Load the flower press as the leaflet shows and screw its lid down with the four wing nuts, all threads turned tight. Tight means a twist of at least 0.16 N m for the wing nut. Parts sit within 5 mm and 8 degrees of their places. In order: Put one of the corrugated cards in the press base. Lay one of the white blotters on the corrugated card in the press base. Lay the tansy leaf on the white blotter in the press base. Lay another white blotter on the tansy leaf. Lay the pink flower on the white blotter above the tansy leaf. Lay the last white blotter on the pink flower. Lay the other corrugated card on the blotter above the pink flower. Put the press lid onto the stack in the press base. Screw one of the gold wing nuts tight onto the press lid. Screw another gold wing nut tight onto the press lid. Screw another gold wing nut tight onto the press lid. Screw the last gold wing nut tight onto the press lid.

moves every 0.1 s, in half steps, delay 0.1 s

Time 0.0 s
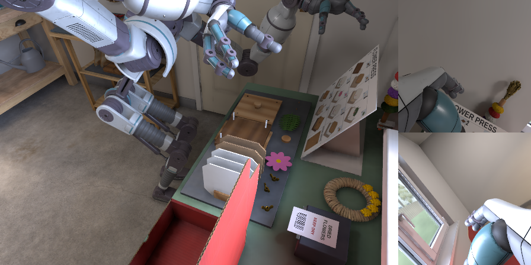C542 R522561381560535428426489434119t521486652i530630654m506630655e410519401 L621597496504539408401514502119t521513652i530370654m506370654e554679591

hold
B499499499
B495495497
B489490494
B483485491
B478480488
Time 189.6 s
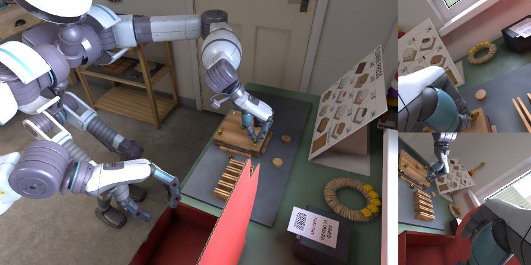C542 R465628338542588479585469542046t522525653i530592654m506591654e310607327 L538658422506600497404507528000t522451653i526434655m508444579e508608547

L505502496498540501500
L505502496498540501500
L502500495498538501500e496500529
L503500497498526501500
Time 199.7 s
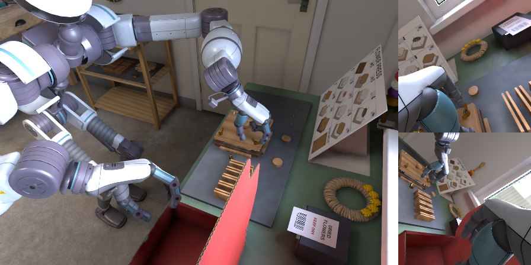C542 R465628338542588479586469541046t522525653i530592654m506591654e311607327 L533658421499600500405500530027t521473653i521406655m509445593e508606545

L499500498499502498500t500498500i500503500
L499502498499508498500t500495500i501507500
L500504500499516498500t500492500i501510500
L503502501499520496500t500490500i502513500
L504502500499520496500t500490500i500503499
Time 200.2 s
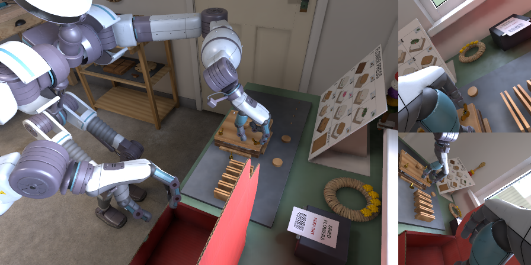C542 R465628338542588479586469541046t522525653i530592654m506591654e310607327 L534658420501600499406501535022t521469653i522410655m509445593e508606546

L504502499499520496500t500490500i500500499
L502502499497520497500t500501499i501508498
L502500499497520497500t501498498i502514498m500500497
L504500499497520497500t501493496i503519496m500501496
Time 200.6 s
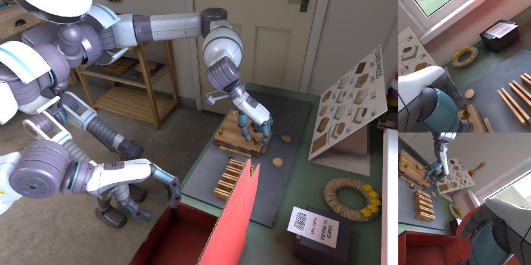C542 R466628338542588479586469542046t522525653i530592654m506591654e310607327 L535658420503600498412504548009t521459653i522413655m509445593e508607550

L503500497497520497500t501490497i502517496
L504500499497520497500t501491498i502514496m500500496e498498518
L502500499497520499500i502512497m500500496
L502498499497522499500t500496499i502511497m500500496
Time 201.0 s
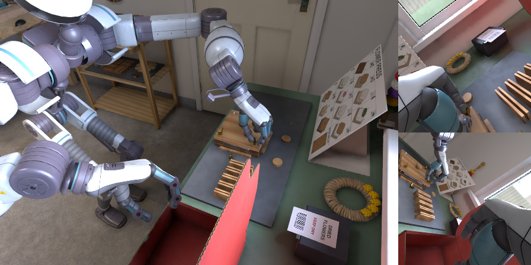C542 R466628337542588479586469541046t522525653i530592654m506591654e310607327 L536659420505600496420507559000t523452650i524426653m509446588e507608554

L502498499497526499500t500495499i502511497m500500496
L500500500497530499500t500494498i502511497m500500496
L500500500500530500500t500493498m500500496
L500500500500530500500t500492498i502512497m500500496
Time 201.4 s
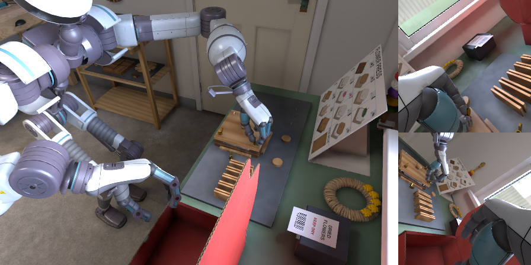C542 R466628338542588479585469542046t522525653i530592654m506591654e311607327 L536659420506600494431508572000t523453651i524427653m509446583e507609557

L500500500498532501500t499492498i502512496m500499497e497496514
L500500500498532501500t499491498i502513496
L500500500498532501500m500499499
L500500500500532500500
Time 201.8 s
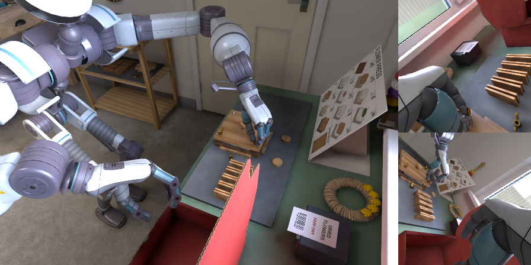C542 R466628338542588479585469542046t522525653i530592654m506591654e310607327 L536658420504600493448508585000t524453651i524427654m509445579e506608560

L500502500500524500500
L497502499500516500500
L497502499499512503500
L497502499499512503500t496491496
